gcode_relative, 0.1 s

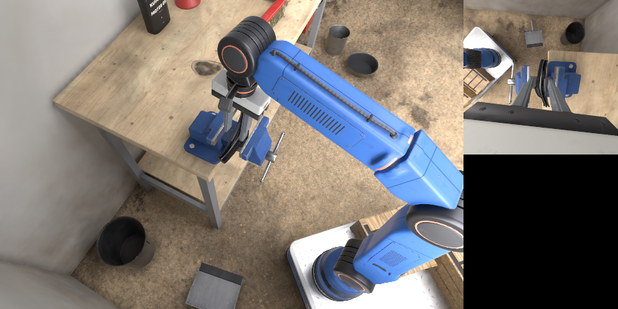R 604 -461 158, 10 1 -100, 63 -78 6, 39. Camera 723 -46 825, -12 -46 -88, -96 29 -3

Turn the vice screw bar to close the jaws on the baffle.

G91 G1 X-6.3 Y5.0 Z4.5 A0.7 B-2.6 C-3.0 S39.3
